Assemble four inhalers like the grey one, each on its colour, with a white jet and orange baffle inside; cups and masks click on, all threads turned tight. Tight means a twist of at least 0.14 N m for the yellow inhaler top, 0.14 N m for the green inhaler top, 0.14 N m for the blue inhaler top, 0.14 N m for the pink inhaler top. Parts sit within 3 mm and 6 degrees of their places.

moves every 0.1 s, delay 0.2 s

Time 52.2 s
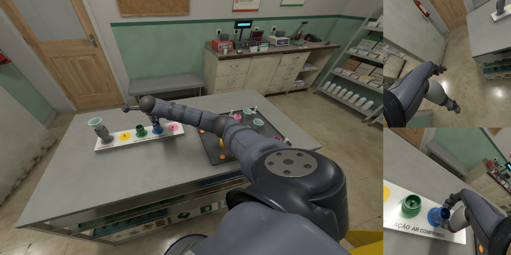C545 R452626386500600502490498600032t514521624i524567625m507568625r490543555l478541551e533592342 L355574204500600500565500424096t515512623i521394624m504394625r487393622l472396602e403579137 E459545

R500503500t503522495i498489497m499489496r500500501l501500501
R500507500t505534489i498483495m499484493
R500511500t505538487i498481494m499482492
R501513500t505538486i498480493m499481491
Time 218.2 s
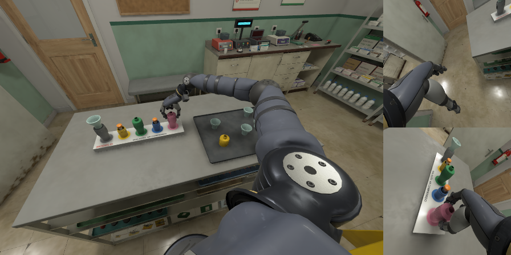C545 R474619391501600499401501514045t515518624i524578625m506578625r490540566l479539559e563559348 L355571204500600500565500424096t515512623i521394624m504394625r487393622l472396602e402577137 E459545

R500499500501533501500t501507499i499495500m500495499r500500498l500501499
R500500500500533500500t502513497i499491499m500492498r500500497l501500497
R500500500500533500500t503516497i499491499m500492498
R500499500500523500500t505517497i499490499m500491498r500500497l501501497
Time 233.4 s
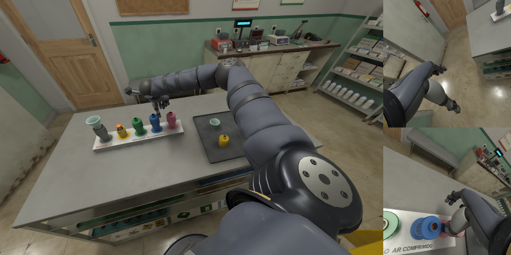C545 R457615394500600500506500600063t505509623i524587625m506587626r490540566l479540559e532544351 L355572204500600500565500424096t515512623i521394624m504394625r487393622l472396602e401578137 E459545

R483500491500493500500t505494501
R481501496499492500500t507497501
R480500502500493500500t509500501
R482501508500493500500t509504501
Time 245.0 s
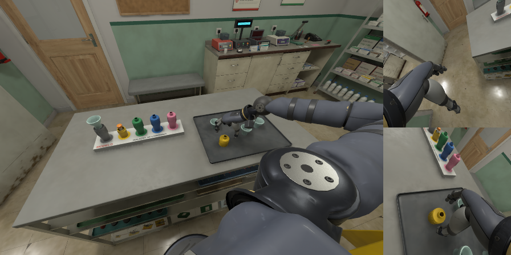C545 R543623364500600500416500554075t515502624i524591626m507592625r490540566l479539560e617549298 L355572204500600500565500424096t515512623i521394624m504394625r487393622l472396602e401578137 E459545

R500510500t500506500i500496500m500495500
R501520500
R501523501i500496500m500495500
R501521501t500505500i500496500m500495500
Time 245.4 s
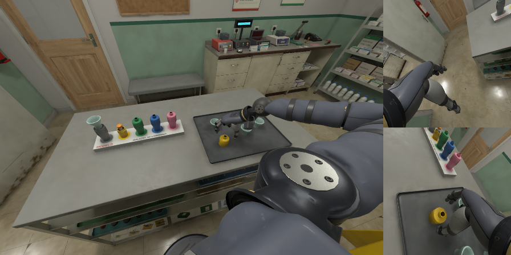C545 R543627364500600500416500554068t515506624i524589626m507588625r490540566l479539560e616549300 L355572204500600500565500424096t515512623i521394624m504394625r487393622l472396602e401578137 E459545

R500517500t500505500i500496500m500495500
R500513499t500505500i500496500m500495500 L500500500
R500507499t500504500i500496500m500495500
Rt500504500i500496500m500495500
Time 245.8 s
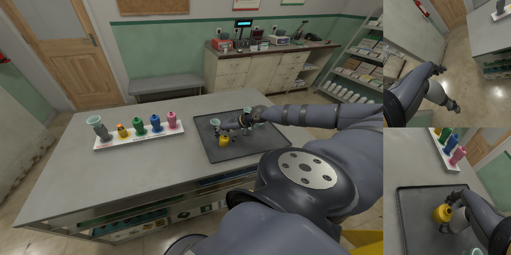C545 R544635364500600500416500554057t515511624i524584626m507583625r490540566l479539560e615549303 L355572204500600500565500424096t515512623i521394624m504394625r487393622l472396602e401578137 E459545

Rt500504500i500495500m500495500
Rt500504500i500495500m500495500
Rt500504500i500495500m500495500
Rt500504500i500495500m500495500
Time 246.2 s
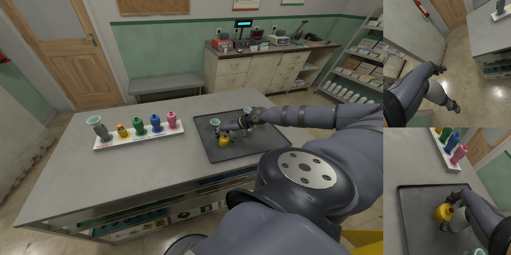C545 R544635364500600500416500554046t515516624i523578626m507576625r490540566l479539560e615550303 L355572204500600500565500424096t515512623i521394624m504394625r487393622l472396602e401578137 E459545

Rt500499500i500495500m499500500
Rt500501500i500499500m500499500
R498499500t500507499i500498499m500497499l500500499
R490492501500499500500t501514498i500496499m500494498r500500497l500500497
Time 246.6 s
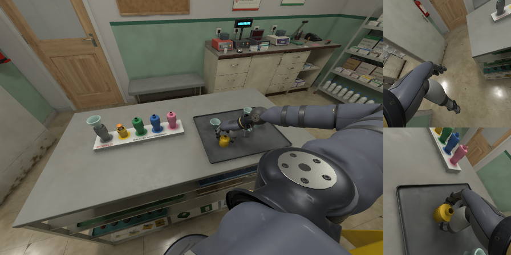C545 R544635364500600500416500554045t515515624i524575626m506575626r490540566l479539560e615550303 L355572204500600500565500424096t515512623i521394624m504394625r487393622l472396602e401578137 E459545

R479484502500498500500t501516498i499493499m500493498e497504507
R467479503500498500500r500500497e493506514
R457477504500497500500i499492499m500492498r500500497l501501497e488507523
R452479503500497499500
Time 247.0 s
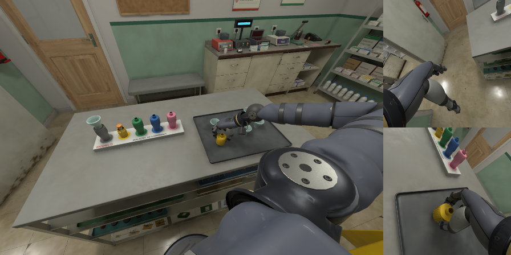C545 R535629364499600500415500552042t515518624i524575625m506574625r490540563l479539557e613551307 L355571204500600500565500424096t515512623i521394624m504394625r487393622l472396602e401577137 E459545

R450480504500497500500r500500497
R450481503500497500500t501515497r500500497l500500498
R450482504500497500500
R449483504500496501500r499501497l500500498
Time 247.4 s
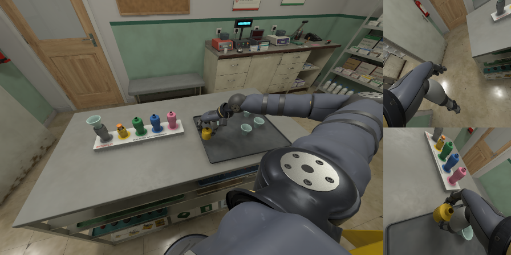C545 R512620366500600500412501547042t515518624i524575625m507574625r491540559l479540554e605554320 L355571204500600500565500424096t515512623i521394624m504394625r487393622l472396602e401577137 E459545

R449483504500496501500
R450484503501497500500
R449485503501497500500r500501499l500501499
R449485504500497500500e459499528
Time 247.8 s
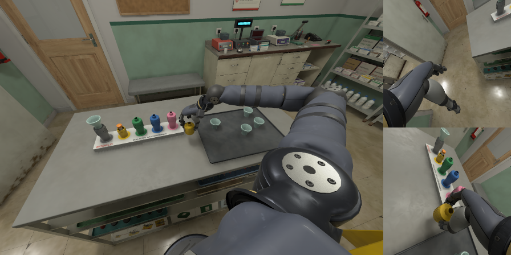C545 R490613368500600500410500543042t515518624i524575625m507574625r490540557l479540552e591556334 L355571204500600500565500424096t515512623i521394624m504394625r487393622l472396602e401577137 E459545

R449486504500497500500
R449487504500497500500r500502499l500501499
R449488503500496501500
R448488504501496501500
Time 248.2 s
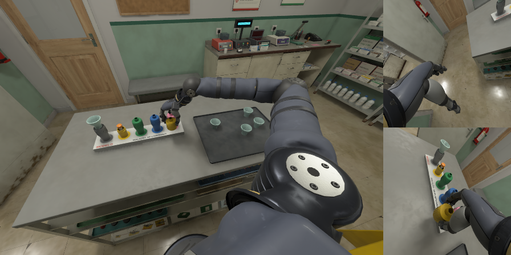C545 R471608369501600499408501539042t515518624i524575625m507574625r490541556l478541551e572556345 L355571204500600500565500424096t515512623i521394624m504394625r487393622l472396602e401578137 E459545

R448489504501497500500
R448490504500497500500e449494510
R448490503500497501500
R448492504501497501500
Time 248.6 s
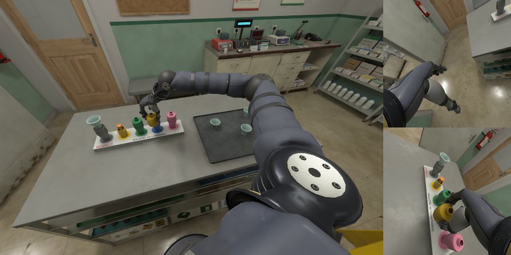C545 R448603371500600499406501534042t515518624i524575625m507574625r490543556l478542551e550555351 L355571204500600500565500424096t515512623i521394624m504394625r487393622l472396602e401577137 E459545

R448494504501496500500
R448498504500496500500
R448502503500497501500
R453508503501497501500
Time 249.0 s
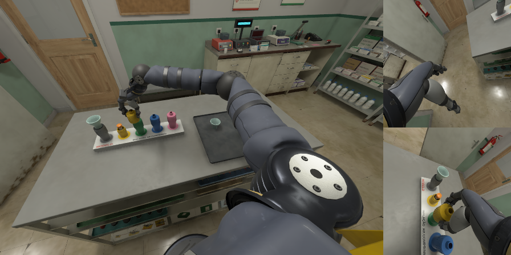C545 R423600373500600499404501528042t515518624i524575625m507574625r490543556l478542551e527554351 L355571204500600500565500424096t515512623i521394624m504394625r487393622l472396602e401577137 E459545

R462514503
R477516502501499500500
R490514502
R498509502
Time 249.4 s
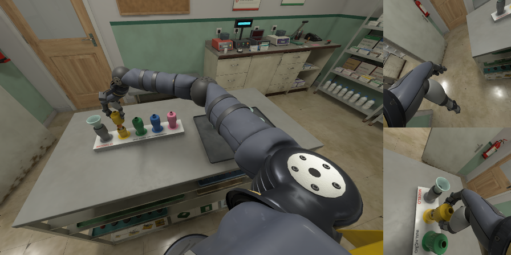C545 R409606374501600500403501525042t515518624i524575625m507574625r490543556l478542551e509558346 L355571204500600500565500424096t515512623i521394624m504394625r487393622l472396602e402577137 E459545

R500505501500500501500
hold
hold
hold
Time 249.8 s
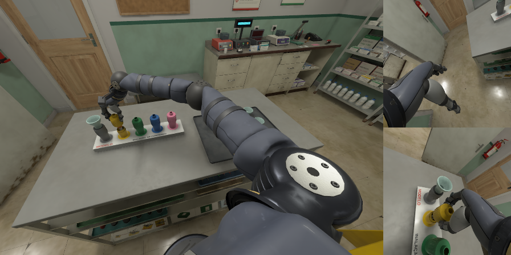C545 R408608374500600500403500525042t515518624i524575625m507574625r490543556l478542551e508559345 L355571204500600500565500424096t515512623i521394624m504394625r487393622l472396602e401577137 E459545

hold
hold
R500504500e499498500
R500509499500500501500
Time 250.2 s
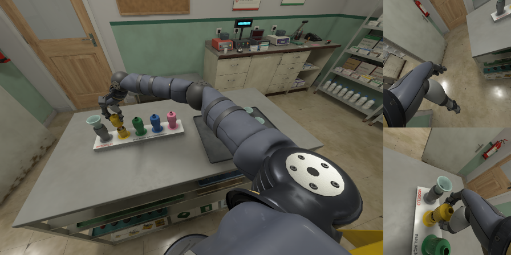C545 R408608374500600500403500525042t515518624i524575625m507574625r490543556l478542551e508559345 L355571204500600500565500424096t515512623i521394624m504394625r487393622l472396602e401577137 E459545

R499512499
R500514500
R500512500
R501510500
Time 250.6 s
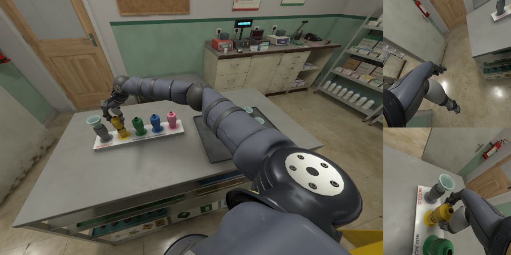C545 R408613374499600500403499525042t515518624i524575625m507574625r490543556l478542551e508561345 L355571204500600500565500424096t515512623i521394624m504394625r487393622l472396602e401577137 E459545

R500507500
R500505500
R500503500
R501502500500502500500
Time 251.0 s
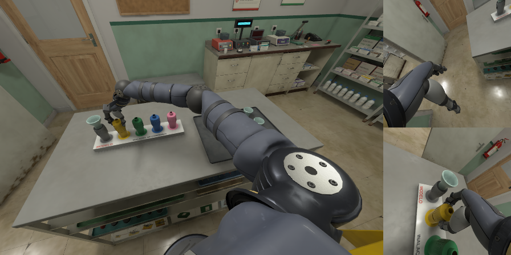C545 R408616374499600500403499526042t515518624i524575625m506574625r490543556l478542551e508563345 L355571204500600500565500424096t515512623i521394624m504394625r487393622l472396602e401577137 E459545

R501502499500515500500
R501502499500529500500t503514498e502500501
R501502499500537500500e497513497
R500502500499544500500
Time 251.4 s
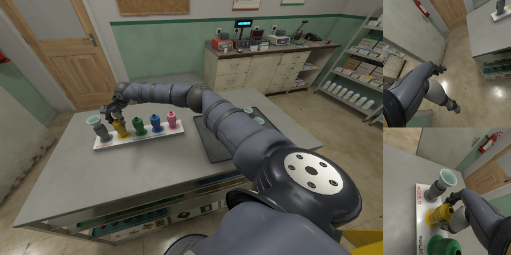C545 R408617374499600500411499545041t514518624i524575625m507574625r490543556l478542551e508562345 L355571204500600500565500424096t515512623i521394624m504394625r487393622l472396602e401578137 E459545

R500502500499548500500
R500502499500550500500
R500501499500551500500
R500501499500551499500
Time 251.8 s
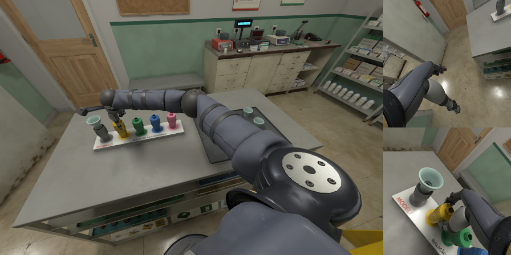C545 R408617374498600500458500591042t516518624i524575625m507574625r490543556l478542551e500565341 L355572204500600500565500424096t515512623i521394624m504394625r487393622l472396602e401578137 E459545

R500501499500543499500
R500501499500524499500
hold
R500501499500501500500
